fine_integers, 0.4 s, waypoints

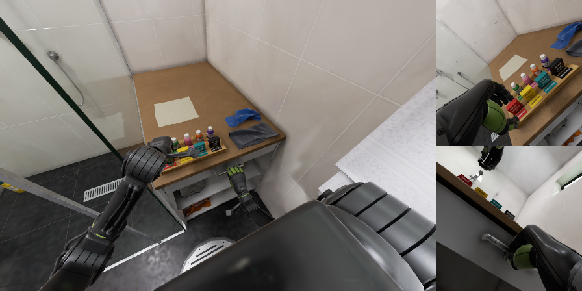R 432 -245 730, 96 1 -27, 27 1 96, 0, tips 14 44 123, 17 53 125, 5 49 123, -12 51 121, -28 60 109. L 451 -9 969, 20 -3 -98, -96 19 -20, 36, tips 15 -21 124, 21 -72 125, 4 -72 125, -12 -73 122, -27 -75 109. Base. Head -25 50. Camera 93 -34 1409, 58 -27 -77, -42 -91 0
43250,-24455,73008,13973,14152,10732,0,1428,4394,12327,1650,5289,12479,463,4946,12293,-1222,5094,12109,-2807,5959,10921,45142,-857,96950,-18982,23205,-2322,3588,1528,-2125,12415,2097,-7204,12527,412,-7223,12514,-1244,-7313,12166,-2737,-7537,10908,0,0,0,-4371,8721

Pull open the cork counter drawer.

41545,-24523,73135,14007,14075,10783,0,1924,7392,10667,1990,3640,11660,489,4499,12059,-1163,4735,11932,-2754,5704,10856,45162,-867,96940,-18976,23198,-2331,3628,1539,-2093,12420,2094,-7270,12537,413,-7239,12519,-1246,-7391,12166,-2730,-7523,10907,5,10,2,-4398,8716
